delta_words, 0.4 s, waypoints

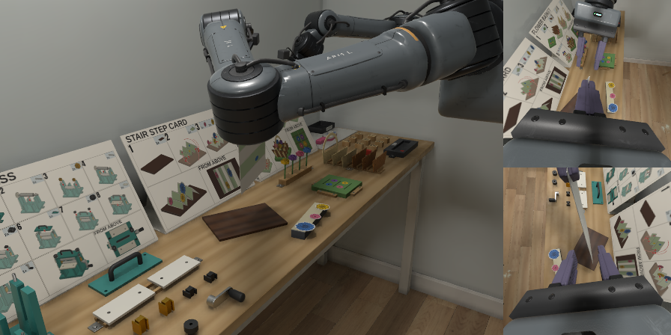R 57 280 1171, -47 77 -42, -83 -22 51, 40. L 14 220 1074, 30 60 74, 83 22 -51, 0. Base. Camera 1396, -1 35 94, 100 3 0

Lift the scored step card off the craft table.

R up 47 tipaway 0 L right 1 up 47 tipaway 0 B500500500
